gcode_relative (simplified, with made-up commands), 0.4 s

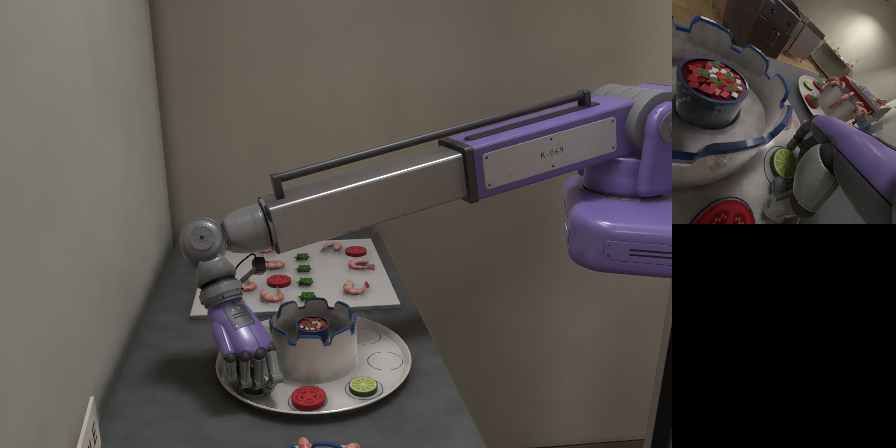R 593 487 9, 0 0 -100, -81 59 0, 21, tips 16 20 106, 16 77 105, 7 35 84, -8 31 76, -18 32 68. Base. Camera 244 1231 532, 27 -91 -31, -96 -28 -1

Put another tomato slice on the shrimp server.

G91 G1 X0.4 Y-1.3 Z5.7 A0.0 B0.0 C0.0 S26.7
M100 (thumb) -0.1 -4.0 2.0
M100 (index) -1.0 4.1 2.0
M100 (middle) 0.0 1.0 2.1
M100 (ring) 0.1 0.1 1.7
M100 (little) -0.6 -0.1 1.9
